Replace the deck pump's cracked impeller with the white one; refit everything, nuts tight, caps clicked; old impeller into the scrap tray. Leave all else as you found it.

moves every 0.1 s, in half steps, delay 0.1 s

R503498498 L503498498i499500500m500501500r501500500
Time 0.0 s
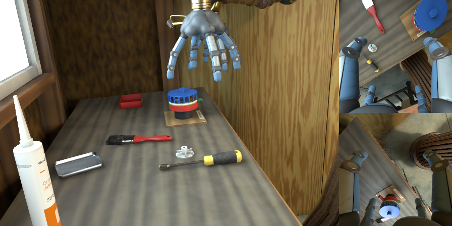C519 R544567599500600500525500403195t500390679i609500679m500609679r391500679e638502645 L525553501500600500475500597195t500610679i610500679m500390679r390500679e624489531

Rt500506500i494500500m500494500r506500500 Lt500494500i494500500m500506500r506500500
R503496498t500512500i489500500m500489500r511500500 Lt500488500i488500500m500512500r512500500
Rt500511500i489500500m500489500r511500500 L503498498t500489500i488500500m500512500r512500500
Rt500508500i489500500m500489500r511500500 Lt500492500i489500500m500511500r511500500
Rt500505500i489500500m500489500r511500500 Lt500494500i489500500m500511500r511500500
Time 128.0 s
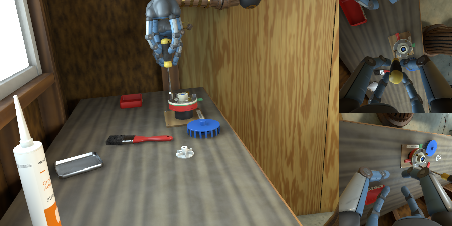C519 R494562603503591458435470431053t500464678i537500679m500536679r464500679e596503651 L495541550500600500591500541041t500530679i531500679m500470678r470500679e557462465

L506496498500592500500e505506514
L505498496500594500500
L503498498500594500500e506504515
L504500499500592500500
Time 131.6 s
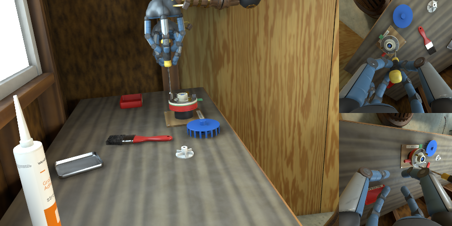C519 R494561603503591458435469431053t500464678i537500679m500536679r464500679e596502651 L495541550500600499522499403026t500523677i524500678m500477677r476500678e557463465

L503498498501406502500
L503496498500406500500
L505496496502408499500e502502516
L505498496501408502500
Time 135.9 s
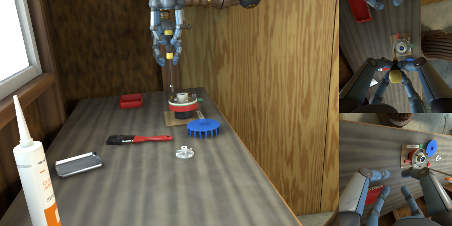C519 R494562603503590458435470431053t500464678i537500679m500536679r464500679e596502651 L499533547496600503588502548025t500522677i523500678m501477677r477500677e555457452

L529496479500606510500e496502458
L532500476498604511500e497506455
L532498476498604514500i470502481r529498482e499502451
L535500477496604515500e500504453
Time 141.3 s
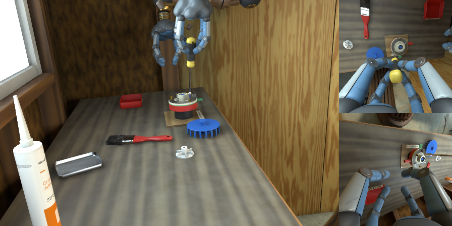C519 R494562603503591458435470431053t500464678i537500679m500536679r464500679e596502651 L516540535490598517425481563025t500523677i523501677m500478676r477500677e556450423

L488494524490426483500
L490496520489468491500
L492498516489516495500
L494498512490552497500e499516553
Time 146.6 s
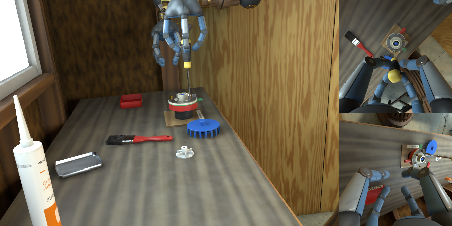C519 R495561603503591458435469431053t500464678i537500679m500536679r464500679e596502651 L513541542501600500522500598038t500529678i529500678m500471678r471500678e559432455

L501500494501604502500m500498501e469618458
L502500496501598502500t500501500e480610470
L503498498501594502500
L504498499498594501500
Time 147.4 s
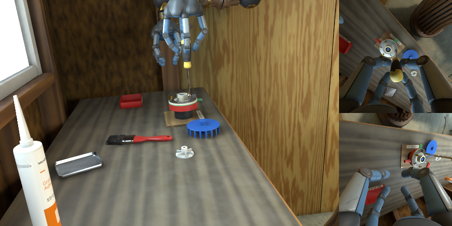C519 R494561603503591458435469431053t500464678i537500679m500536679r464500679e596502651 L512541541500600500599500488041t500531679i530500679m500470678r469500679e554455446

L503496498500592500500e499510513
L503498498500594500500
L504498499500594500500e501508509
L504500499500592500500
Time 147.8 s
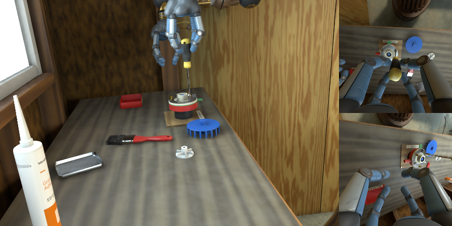C519 R494561603503591458435470430053t500464678i537500679m500536679r464500679e596502651 L512541541501600500567500426041t500531679i530500679m500470678r469500679e554456446

L504498499500592500500e501508509
L503498498500592500500
L502498496500592500500e500512510
L503498498500594500500
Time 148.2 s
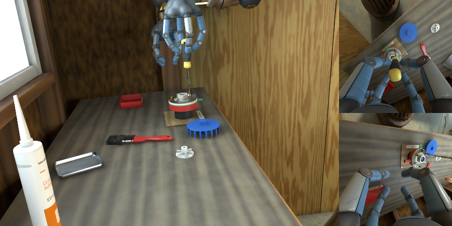C519 R494561603503591458435470431053t500464678i537500679m500536679r464500679e596503651 L512541541501600500511500401041t500531679i530500679m500470678r469500679e554457446

L503498498501594502500e500506507
L503498498501592502500
L503496498500592500500e501504509
L504498499500592500500
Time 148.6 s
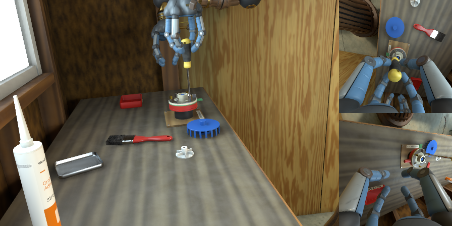C519 R494561603503591458435470431053t500464678i537500679m500536679r464500679e596502651 L512541541501600500436500423041t500531679i530500679m500470678r469500679e554458446

L503498498501592502500e498510511
L503498498501592502500
L503498498500594500500e501506512
L505500496500594500500t500495500i495500500m500504500r505500500
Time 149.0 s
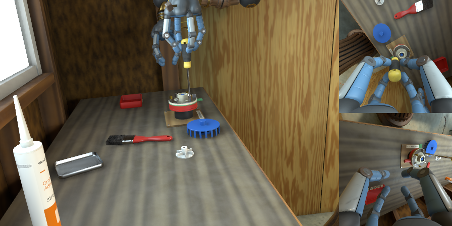C519 R494562603503591458435470431053t500464678i537500679m500536679r464500679e596502651 L512541541501600500401501484041t500531679i530500679m500470678r469500679e554459446

L503496498501592502500e500500507
L503498498501582502500t500495500i495500500m500504500r505500500
L503498498500550500500t500496500i496500500m500505500r505500500
L504498499500508500500t500498499i497500499m500502499r503500499
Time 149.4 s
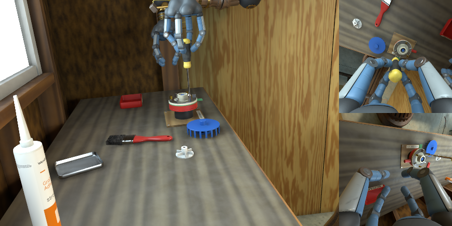C519 R494561603503591458435470431053t500464678i537500679m500536679r464500679e596502651 L512541541500600500408500539031t500525679i525500679m500474679r475500679e554460445

L504498499500458500500t500493497i489500495m500510495r510500495
L503498498500422500500t500488493i482500490m500518490r518500490e501498509
L503498498500408500500t500485492i478499488m500522488r522500488
L503496498500406500500e499500513
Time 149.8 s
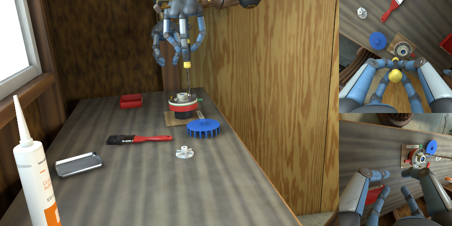C519 R494562603503591458435470431053t500464678i537500679m500536679r464500679e596503651 L512541541500600500400500492026t500523678i522501678m500477677r478500678e554459445

L503496498500406500500r520500489
L503498498500406500500e501496512
L503500498498408501500
L502496499498408501500
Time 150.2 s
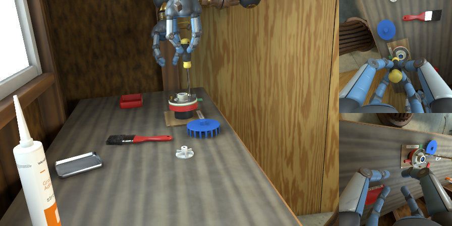C519 R495562603503591458435470431053t500464678i537500679m500536679r464500679e596502651 L512541541500600500424500435026t500522678i521501678m500477677r478500678e554458445

L503496498500406500500e499500513
L503496498500406500500
L503496498501408502500e500498510
L503498498501408502500
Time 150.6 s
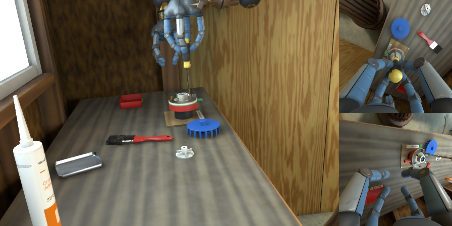C519 R494561603503591458435470431053t500464678i537500679m500536679r464500679e596502651 L512541542500600499485500401026t500522678i521501678m500477677r478500678e554458446

L503496498500408500500e501498509
L503496498500408500500
L503498498500406500500e501496509
L503498498500406500500
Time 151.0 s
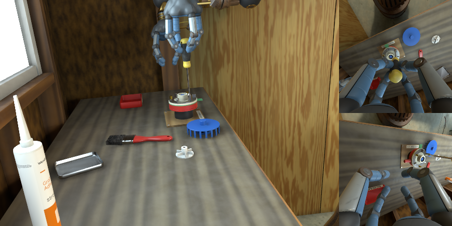C519 R494561603503591458435470431053t500464678i537500679m500536679r464500679e596502651 L512541541500600500561500420026t500522678i521501678m500477677r478500678e554456446

L503498498500408500500e501496509
L503498498501408502500
L503496498501408502500
L503498498500408500500e501498512
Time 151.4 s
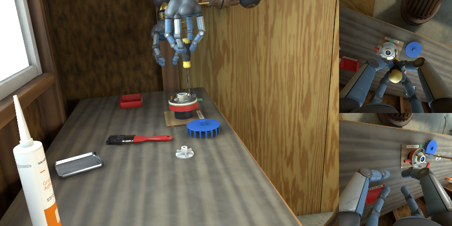C519 R494561603503591458435469431053t500464678i537500679m500536679r464500679e596502651 L512541541500600500598500479026t500522678i521501678m500477677r478500678e554455446

L503498498500406500500
L503496498501406502500e500498507
L503496498501408502500e502492506
L503498498500408500500
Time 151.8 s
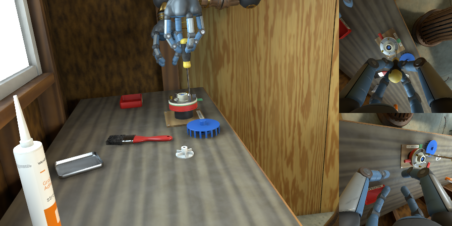C519 R494561603503591458435470431053t500464678i537500679m500536679r464500679e596502651 L512541541500600500588500548026t500522678i521501678m500477677r478500678e554453446

L504498499500406500500m499521489r520501489e501500512
L503496498500406500500e501494512
L503498498501408502500e502480513
L503498498501406502500t500493497i490499495m500511495r510501495e505460524
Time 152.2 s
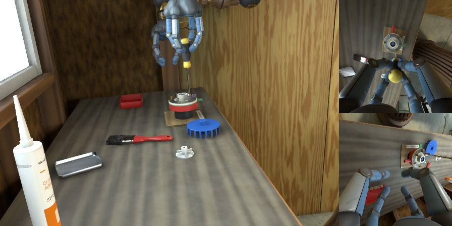C519 R494561603503591458435470431053t500464678i537500679m500536679r464500679e596502651 L512541542500600500535500594026t500522678i521501678m500477678r478500678e555450447

L505498496500402500500t500499500i500500501m501500500r500499500e514426537
L503498498500418500500t500501500i501500500m500499500r499500500e518426541
L502498499500458500500t500501500i501500500m500498500r499500500
L503498498t500502499i502500499m500498499r498500499
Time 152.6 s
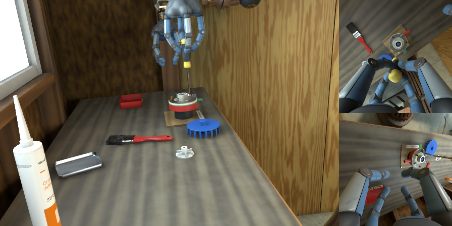C519 R495561603503590458435469431053t500464678i537500679m500536679r464500679e596502651 L513541542500600500480500598030t500524678i523501678m500474678r476500678e558436453

Lt500503499i502500499m500498499r498500499
Lt500504500i504500500m500497500r496500500
Li505500500
Lt500502501i504500501r497500501
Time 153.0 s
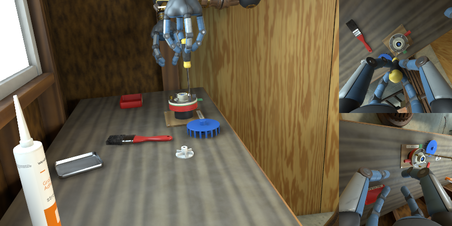C519 R494561603503591458435470430053t500464678i537500679m500536679r464500679e596502651 L512541541500600500480500598037t500528678i527501678m500472678r472500678e558436452

L506496501t500502501i503499501m500498501r497500501
hold
hold
Lt500501500i501500500
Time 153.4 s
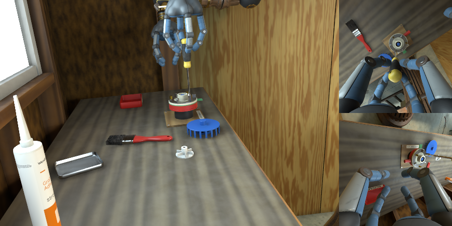C519 R494561603503591458435469431053t500464678i537500679m500536679r464500679e596502651 L513541542500600500480500598040t500530679i530500679m500470678r470500679e558436452

hold
Li501500500
L503498498501508502500
L506498498500544500500e489550488
L506498498500582500500e481594474
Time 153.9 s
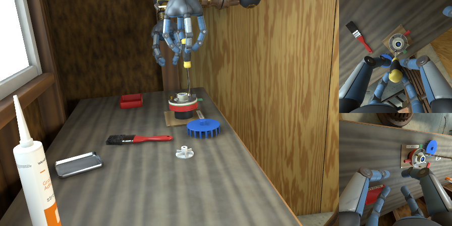C519 R495561603503591458435469431053t500464678i537500679m500536679r464500679e596502651 L513540542500600500494500600041t500530679i531500679m500470678r470500679e557439450

L502502496500594500500e485600476
L499500496500594500500m500499500
L503498498500594500500
L506498501501594502500
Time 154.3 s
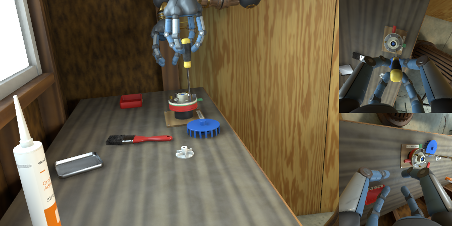C519 R494561603503591458435470430053t500464678i537500679m500536679r464500679e596502651 L512540541500600500562500579041t500531679i531500679m500470678r470500679e554453446

L504500499501592502500e499516506
L503498498500592500500
L503496498500592500500e500512510
L503498498500592500500
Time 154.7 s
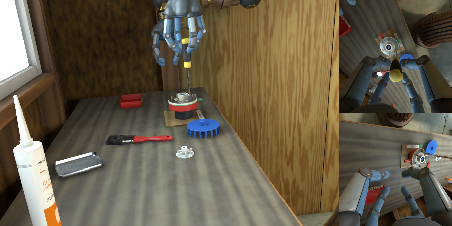C519 R495561603503591458435469431053t500464678i537500679m500536679r464500679e596502651 L513540542500600501598500520042t500531679i531500679m500469678r470500679e554455445

L503500498500594500500e501508509
L503500498500594500500
L504496499500592500500e501508509
L503498498500592500500
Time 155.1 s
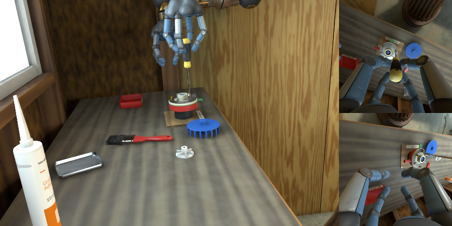C519 R494561603503591458435470431053t500464678i537500679m500536679r464500679e596503651 L513541542501600500587500451042t500531679i531500679m500469678r470500679e554457445

L503498498498592501500e501506512
L503498498500592500500
L504498499501594502500e500508507
L503500498501594502500
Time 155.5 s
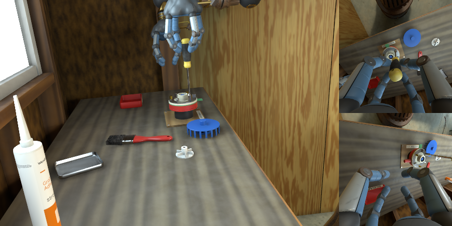C519 R494562603503591458435469431053t500464678i537500679m500536679r464500679e596502651 L513541542501600500533500406042t500531679i531500679m500469678r470500679e554458445

L503496498500592500500e501506509
L503498498500592500500
L503498498500592500500e501506509
L503498498500592500500
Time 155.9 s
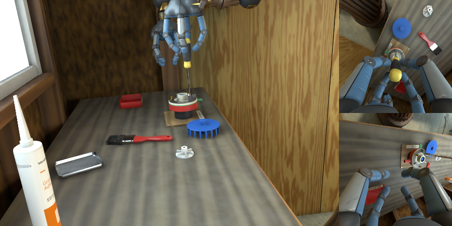C519 R494561603503591458435470431053t500464678i537500679m500536679r464500679e596503651 L513541541501600500464500407042t500531679i531500679m500469678r470500679e554459445

L503498498500592503500e500506510
L503498498501594502500
L503498498500594500500e501502509
L503500498500592500500
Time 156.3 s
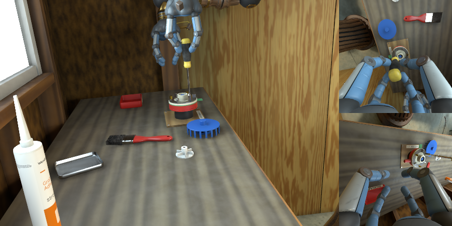C519 R494561603503591458435469431053t500464678i537500679m500536679r464500679e596502651 L513541541500600500411500454042t500531679i531500679m500469678r470500679e554459445

L503496500500592500500
L504498499500592500500t500495500i495500500m500504500r504500500e501508509
L503498498501592502500
L503498498501578502500t500495500i495500500m500504500r505500500e500502510
